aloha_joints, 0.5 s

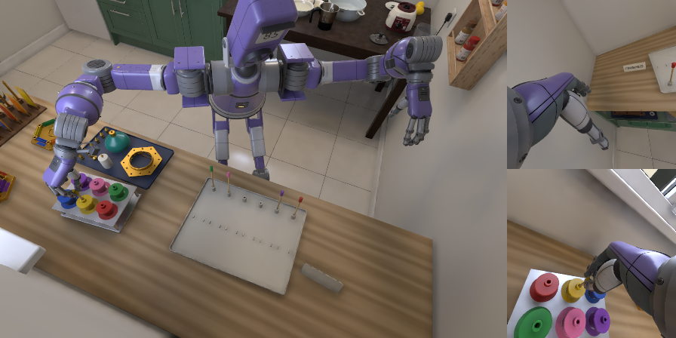R joints 127 104 -84 106 64 -75 50, 408 -583 175, 0 -1 -100, 70 -72 1, 4, tips 16 37 125, 24 57 126, 6 55 125, -10 40 62. L joints 131 89 -51 105 92 -99 16, 413 440 354, 0 0 -100, -100 0 0, 96, tips 15 12 123, 21 -106 124, 4 -106 125, -13 -107 122. Torso joints 316. Base. Camera 904 -128 944, -55 13 -83, 15 99 5
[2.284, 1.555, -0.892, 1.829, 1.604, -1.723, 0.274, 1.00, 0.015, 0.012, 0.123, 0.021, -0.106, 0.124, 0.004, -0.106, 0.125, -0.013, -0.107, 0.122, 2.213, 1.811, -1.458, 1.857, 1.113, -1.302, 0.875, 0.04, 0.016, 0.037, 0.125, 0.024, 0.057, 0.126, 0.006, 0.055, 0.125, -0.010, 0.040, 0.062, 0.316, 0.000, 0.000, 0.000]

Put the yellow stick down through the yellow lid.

[2.284, 1.555, -0.892, 1.829, 1.604, -1.723, 0.274, 1.00, 0.015, 0.012, 0.123, 0.021, -0.106, 0.124, 0.004, -0.106, 0.125, -0.013, -0.107, 0.122, 2.210, 1.812, -1.462, 1.859, 1.111, -1.296, 0.878, 0.08, 0.015, 0.035, 0.125, 0.024, 0.059, 0.126, 0.006, 0.057, 0.125, -0.010, 0.040, 0.062, 0.316, 0.000, 0.000, 0.000]
